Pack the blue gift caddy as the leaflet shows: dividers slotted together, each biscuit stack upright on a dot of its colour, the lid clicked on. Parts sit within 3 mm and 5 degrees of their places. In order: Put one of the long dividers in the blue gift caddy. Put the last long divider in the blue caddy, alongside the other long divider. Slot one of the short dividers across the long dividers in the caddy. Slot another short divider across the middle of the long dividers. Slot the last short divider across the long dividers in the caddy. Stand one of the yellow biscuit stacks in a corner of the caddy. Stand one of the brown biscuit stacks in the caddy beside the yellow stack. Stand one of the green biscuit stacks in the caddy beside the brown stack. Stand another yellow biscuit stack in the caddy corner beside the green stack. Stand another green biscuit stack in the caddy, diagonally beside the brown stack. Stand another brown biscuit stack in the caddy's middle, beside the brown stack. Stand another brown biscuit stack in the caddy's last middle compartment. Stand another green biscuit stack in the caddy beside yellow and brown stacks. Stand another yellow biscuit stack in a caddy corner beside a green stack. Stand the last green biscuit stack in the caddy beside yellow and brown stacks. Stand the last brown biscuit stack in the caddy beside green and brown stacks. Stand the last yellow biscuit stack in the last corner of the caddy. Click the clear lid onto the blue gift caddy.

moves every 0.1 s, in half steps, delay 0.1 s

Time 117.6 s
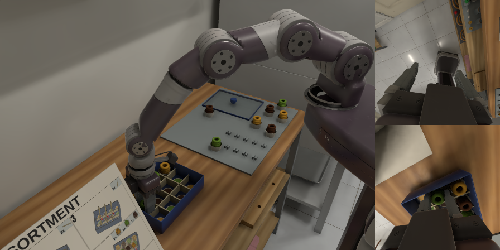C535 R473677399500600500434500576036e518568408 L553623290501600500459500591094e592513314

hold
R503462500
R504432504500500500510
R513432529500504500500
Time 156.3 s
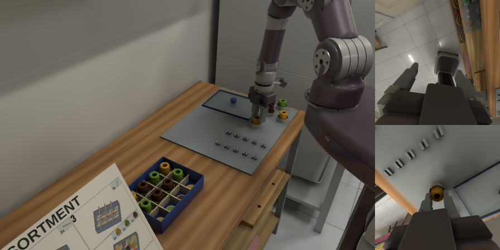C535 R572676507500600500442500582030e576550488 L553623290501600500459500591094e592513314

R488420481500494500500
R474432464499486499500
R455454440499480499500
R441476421497478500500
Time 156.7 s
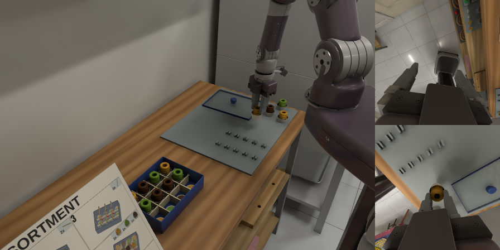C535 R569662504500600501439499579030e575539482 L553623290501600500459500591094e592513314

R434490411499476501500
R433496407499476501500
R433498407499476501500
R433498407499476501500
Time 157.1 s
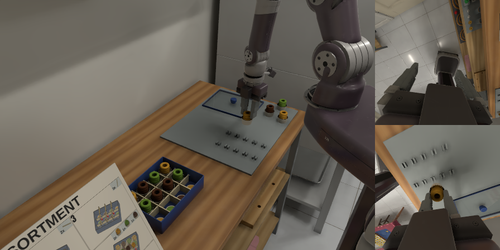C535 R554659485500600501425500566030e560534469 L553623290501600500459500591094e592513314

R434498408499476501500
R434498408499476501500
R431498408499476501500
R431498408500474500500
